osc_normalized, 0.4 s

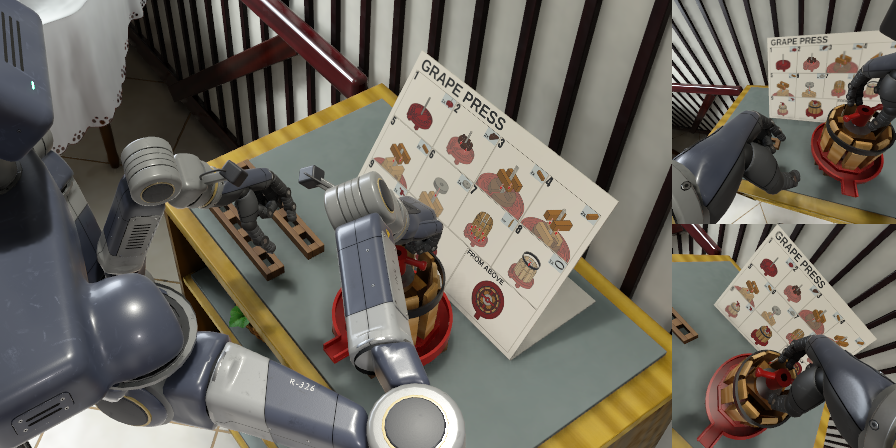R 487 -139 204, -1 0 -100, 96 27 -1, 48, tips 15 15 124, 24 79 125, 6 78 125, -10 41 62, -21 39 56. L 374 -3 205, 25 -43 -87, -86 -50 0, 33, tips 15 -14 124, 15 -80 125, 6 -44 74, -9 -40 66, -21 -39 59. Base. Camera -27 -725 1143, 38 55 -75, 82 -57 0

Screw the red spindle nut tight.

[-0.003, 0.000, 0.020, 0.000, 0.000, 0.000, -0.02, 0.000, 0.000, 0.000, 0.000, 0.000, 0.000, 0.000, 0.000, 0.000, 0.001, -0.001, 0.012, 0.002, -0.002, 0.022, 0.000, 0.000, 0.000, 0.000, 0.000, 0.000, 0.31, 0.000, 0.000, 0.000, 0.000, 0.000, 0.000, 0.000, 0.000, 0.000, 0.000, 0.000, 0.000, 0.000, 0.000, 0.000, 0.000, 0.000, 0.000]
